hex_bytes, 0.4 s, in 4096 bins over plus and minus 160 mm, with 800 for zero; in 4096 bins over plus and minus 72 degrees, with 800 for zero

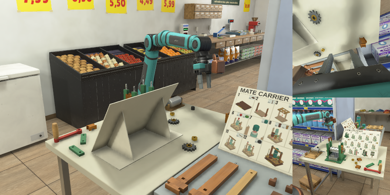R 315 367 1302, 9 96 -28, 81 9 58, 52. Base. Camera 1401, 0 31 95, 100 0 0

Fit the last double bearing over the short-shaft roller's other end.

6B0B52B3E7D7784852872800800800
